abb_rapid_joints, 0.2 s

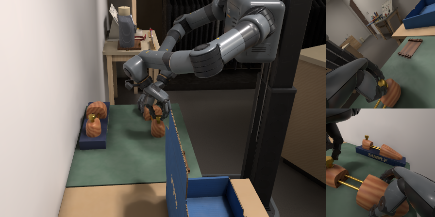R joints 49 45 -76 104 -155 43 -90, 464 42 29, -6 42 -91, 99 14 -1, 76, tips 17 1 124, 28 93 125, 6 94 125, -17 92 121. L joints 57 55 -72 102 99 -104 -135, 440 211 87, 0 0 -100, 97 -25 0, 17, tips 18 -30 122, 25 -64 124, 6 -62 124, -14 -43 56. Torso joints 713. Base. Camera 475 1337 703, -4 -89 -46, -100 4 2
T_ROB_R: MoveAbsJ [48.9,45.0,-76.0,104.2,-154.6,42.6,-90.1], vmax, fine, tool0;
T_ROB_R: g_MoveTo 76.4;
T_ROB_R: Set_thumb [17.0,0.5,123.8];
T_ROB_R: Set_index [27.8,93.1,124.7];
T_ROB_R: Set_middle [5.6,93.8,124.8];
T_ROB_R: Set_ring [-16.7,92.3,121.5];
T_ROB_L: MoveAbsJ [57.5,54.9,-72.4,102.2,99.3,-103.8,-135.2], vmax, fine, tool0;
T_ROB_L: g_MoveTo 16.5;
T_ROB_L: Set_thumb [17.8,-30.1,122.5];
T_ROB_L: Set_index [25.0,-63.8,124.1];
T_ROB_L: Set_middle [5.6,-62.4,123.8];
T_ROB_L: Set_ring [-13.5,-42.6,56.1];
Set_torso [713.2];
Set_base [0.0,0.0,0.0];

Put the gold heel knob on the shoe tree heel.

T_ROB_R: MoveAbsJ [48.9,44.9,-76.0,104.1,-154.7,42.5,-90.0], vmax, fine, tool0;
T_ROB_R: g_MoveTo 61.4;
T_ROB_R: Set_thumb [19.7,35.7,120.9];
T_ROB_R: Set_index [28.8,73.1,124.7];
T_ROB_R: Set_middle [5.6,83.3,123.6];
T_ROB_R: Set_ring [-18.7,87.3,121.2];
T_ROB_L: MoveAbsJ [57.5,54.8,-72.4,102.2,99.3,-103.8,-135.1], vmax, fine, tool0;
T_ROB_L: g_MoveTo 2.3;
T_ROB_L: Set_thumb [17.8,-37.1,120.5];
T_ROB_L: Set_index [25.0,-60.8,123.1];
T_ROB_L: Set_middle [5.6,-59.4,122.8];
T_ROB_L: Set_ring [-13.4,-42.4,56.3];
